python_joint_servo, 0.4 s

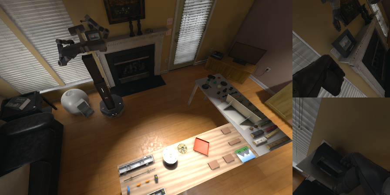R joints 17 109 -55 64 65 -102 38, 586 -86 739, 1 0 -100, 100 6 1, 73, tips 15 3 124, 21 91 126, 4 91 125, -12 91 122, -27 92 108. L joints 64 60 -33 120 87 -93 -3, 418 219 621, 29 -24 -93, -71 60 -37, 0, tips 21 -44 80, 17 -47 124, 6 -43 74, -10 -40 66, -22 -38 60. Torso joints 830. Base. Camera -1660 -355 1587, 59 -16 -79, -30 -95 -3
right.servo_j([0.304, 1.903, -0.955, 1.125, 1.141, -1.776, 0.670])
right.gripper.move(0.073)
right.move_thumb(0.015, 0.003, 0.124)
right.move_index(0.021, 0.091, 0.126)
right.move_middle(0.004, 0.091, 0.125)
right.move_ring(-0.012, 0.091, 0.122)
right.move_little(-0.027, 0.092, 0.108)
left.servo_j([1.122, 1.052, -0.573, 2.090, 1.515, -1.620, -0.055])
left.gripper.move(0.000)
left.move_thumb(0.021, -0.044, 0.080)
left.move_index(0.017, -0.047, 0.124)
left.move_middle(0.006, -0.043, 0.074)
left.move_ring(-0.010, -0.040, 0.066)
left.move_little(-0.022, -0.038, 0.060)
torso.move(0.830)
base.move(0.000, 0.000, 0.000)

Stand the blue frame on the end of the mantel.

right.servo_j([0.380, 1.924, -0.860, 1.340, 1.217, -1.925, 0.800])
right.move_thumb(0.015, 0.003, 0.125)
right.move_index(0.021, 0.090, 0.126)
left.servo_j([1.120, 1.055, -0.574, 2.087, 1.514, -1.619, -0.054])
left.move_index(0.017, -0.048, 0.125)
left.move_middle(0.006, -0.044, 0.075)
torso.move(0.829)
